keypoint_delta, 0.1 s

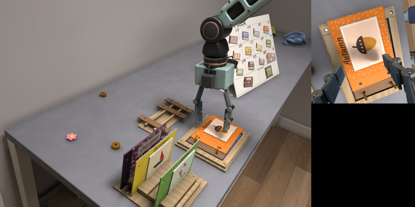R 228 459 665, 16 98 -12, 79 -20 -57, 79. Camera 519, 6 53 85, 99 -11 0

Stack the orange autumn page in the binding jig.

R525495482465490527480518516
